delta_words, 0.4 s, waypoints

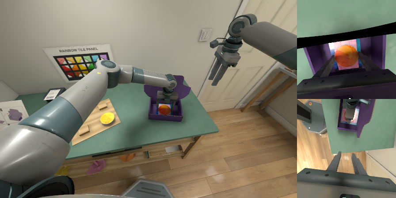R 362 358 488, 0 100 -1, 8 1 100, 44. L 121 632 497, 0 100 0, 100 0 -10, 95. Base. Head 9 46. Camera 659, 0 72 69, 100 0 0

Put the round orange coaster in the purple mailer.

R right 0 L down 1 tipaway 0 open 15 E499500
